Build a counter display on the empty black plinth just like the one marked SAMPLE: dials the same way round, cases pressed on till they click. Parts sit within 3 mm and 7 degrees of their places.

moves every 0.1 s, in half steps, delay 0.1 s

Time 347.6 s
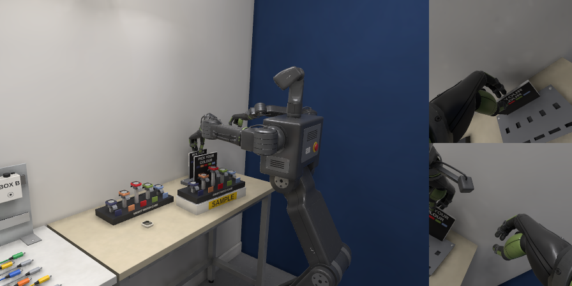C512 R532586736470593523427462557016t515531625i524562625m506562625r490540566l478539559e641559717 L480613708502600499577497437008t515464625i524441626m506441625r490460566l479461560e499563615

Lt500495500i500506500m500505500
Lt500495500i499506500m500506500
Lt500495499i499503499m500502499
Lt501489496i498505498m500503498r500500498l500500499
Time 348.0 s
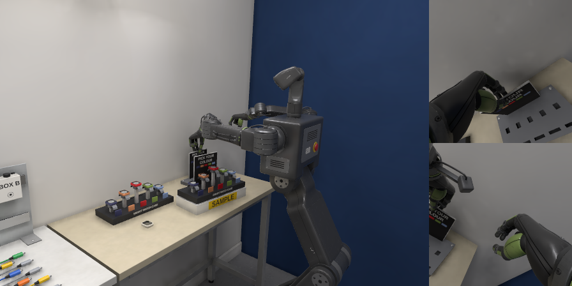C512 R532586736470593523427462557016t515531625i524562625m506562625r490540566l478539559e641559717 L479613708502600499577498437002t515463626i524446627m506446626r490460566l479461560e499563615

Lt502482493i498507496m499505496r500500497l501500497
Lt502482493i498509496m499507496
Lr500500497l501500497
Lr500500497
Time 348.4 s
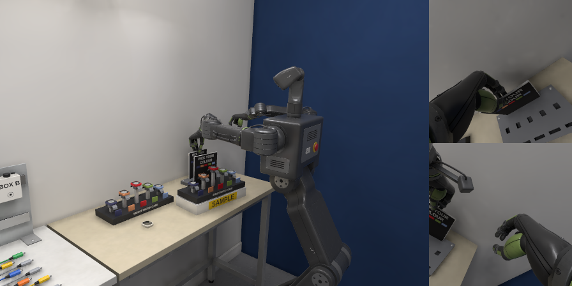C512 R532586736470593523427462557016t515531625i524562625m506562625r490540566l478539559e641559717 L479614708502600499577497437000t515460625i524445626m506445625r490460563l479461557e499563615

Ll500500498
Lr500500497l500500498
hold
L500492496r500500497l500499498
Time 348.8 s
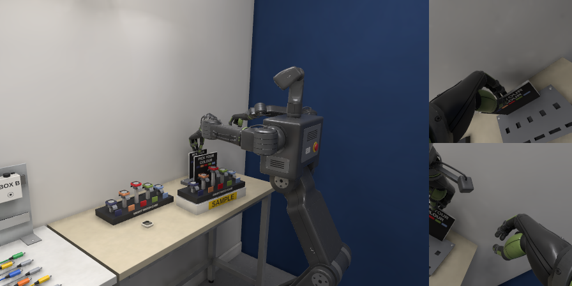C512 R532586736470593523427462557016t515531625i524562625m506562625r490540566l478539559e641559717 L479614708502600499577497437000t515460625i524445626m506445625r491460560l479461554e499563615

L500486496
L501478497
L503474496r499499499l500499498
L503472496e507482505
